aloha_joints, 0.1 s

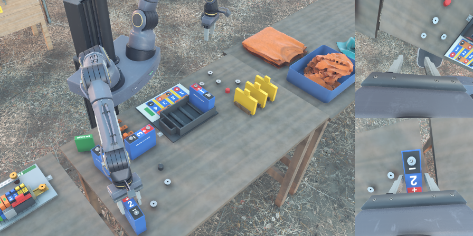R joints 36 52 -13 46 -1 57 -16, 536 -636 96, 19 -10 -98, -46 -89 0, 56. L joints -7 7 -21 111 -20 59 -4, 371 330 217, 0 1 -100, 0 -100 -1, 58. Torso joints 584. Base. Camera 994 -1105 1213, -34 60 -72, 87 49 0
[-0.129, 0.127, -0.373, 1.937, -0.350, 1.027, -0.067, 0.52, 0.631, 0.902, -0.224, 0.809, -0.017, 0.994, -0.284, 0.51, 0.584, 0.000, 0.000, 0.000]

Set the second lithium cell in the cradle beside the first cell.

[-0.129, 0.127, -0.373, 1.937, -0.350, 1.027, -0.067, 0.52, 0.630, 0.903, -0.225, 0.804, -0.017, 0.999, -0.283, 0.14, 0.584, 0.000, 0.000, 0.000]
